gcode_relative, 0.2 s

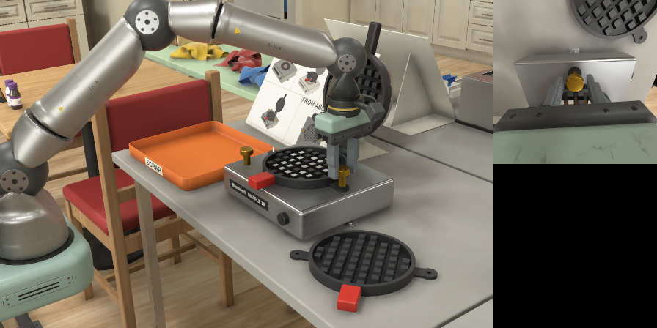R 589 -310 115, 0 0 -100, -100 -5 0, 39. Camera -157 -1135 607, 49 78 -40, 83 -55 -4

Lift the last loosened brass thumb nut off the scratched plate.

G91 G1 X-0.2 Y-0.1 Z-0.3 A0.0 B0.0 C-22.4 S39.3
